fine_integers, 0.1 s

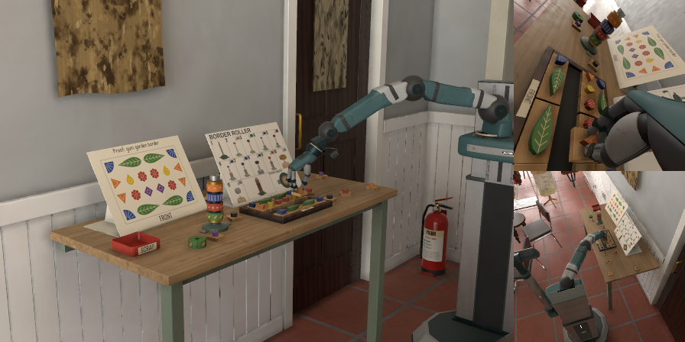R 650 -485 77, -6 -11 -99, 86 -51 0, 10, tips 15 32 125, 24 58 126, 6 56 126. Base. Camera 2480 946 674, -73 -65 -23, -67 74 0
65015,-48519,7692,26723,15229,-1671,960,1478,3209,12468,2404,5764,12631,650,5574,12562,0,0,0

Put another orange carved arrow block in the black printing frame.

65015,-48548,7682,26739,15234,-1677,0,1534,3774,12336,2308,5343,12506,642,5476,12526,990,0,0
